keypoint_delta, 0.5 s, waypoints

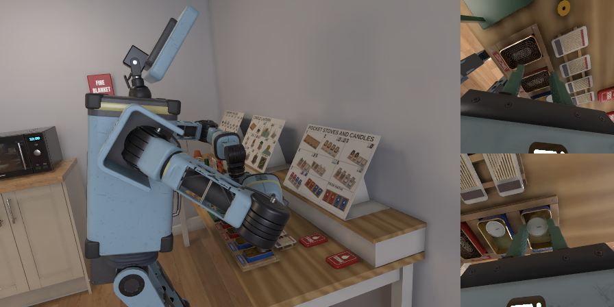R 53 532 910, -1 100 -1, 35 0 -94, 37. L -12 478 1136, -1 100 0, 95 0 -31, 46. Base. Camera 1386, -2 23 97, 99 10 0

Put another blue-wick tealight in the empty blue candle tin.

R499509500497500515506500486 B500500500
